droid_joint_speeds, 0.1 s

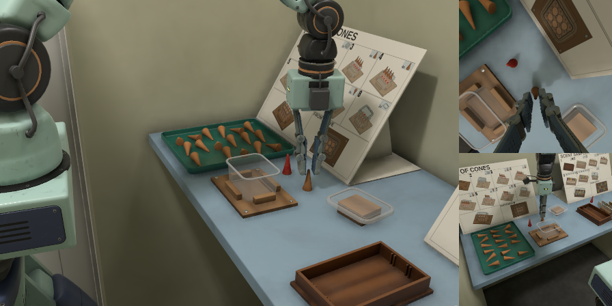R joints -31 44 -28 98 27 45 96, 541 100 58, 1 0 -100, 97 -26 0, 14. Torso joints 345. Camera 128 -667 476, 28 86 -42, 95 -31 0

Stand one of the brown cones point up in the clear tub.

[0.00, 0.00, 0.00, 0.00, 0.00, 0.00, 0.00, 0.95, 0.000]
